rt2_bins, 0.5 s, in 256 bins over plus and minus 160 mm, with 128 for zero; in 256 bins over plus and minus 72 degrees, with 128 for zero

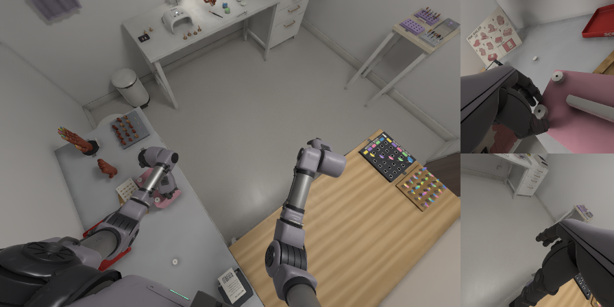R 597 -185 315, 0 0 -100, 100 0 0, 96, tips 15 -12 123, 26 105 124, 5 106 125, -16 106 122, -40 102 103. L 249 370 133, 0 0 -100, 84 54 0, 32, tips 15 -23 125, 23 -70 125, 5 -70 125, -11 -40 66, -27 -38 60. Base. Camera 212 21 1052, 34 14 -93, 38 -93 0

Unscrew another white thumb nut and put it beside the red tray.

0 128 128 128 128 128 128 0 128 128 128 128 128 128 128 128 128 128 128 128 128 128 128 128 128 128 128 128 128 214 128 124 128 128 134 128 128 135 128 128 128 128 128 128 128 128 128 128
